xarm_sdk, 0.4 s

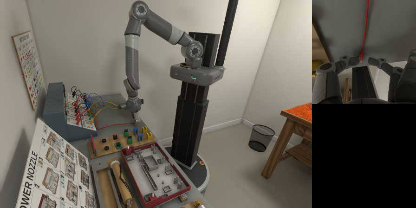R 384 -186 31, -19 -11 -98, -44 -88 18, 21, tips 0 -24 158, 30 124 157, 0 20 160, -30 125 157. Base. Camera 1078 494 609, -73 -54 -43, -62 79 6
arm.set_servo_cartesian([384.4, -186.4, 31.0, 169.3, 7.1, -28.2])
arm.set_gripper_position(118)
arm.move_thumb(0.0, -24.1, 158.3)
arm.move_index(30.3, 124.4, 157.2)
arm.move_middle(0.0, 20.3, 159.8)
arm.move_ring(-30.3, 124.9, 156.7)
base.move(0.0, 0.0, 0.0)

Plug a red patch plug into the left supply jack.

arm.set_servo_cartesian([386.4, -186.2, 56.4, 169.7, 21.3, -28.6])
arm.set_gripper_position(108)
arm.move_thumb(0.0, -23.3, 158.4)
arm.move_index(30.3, 123.8, 157.4)
arm.move_middle(0.0, 20.2, 159.9)
arm.move_ring(-30.3, 124.7, 156.7)
base.move(0.0, -0.1, 0.0)
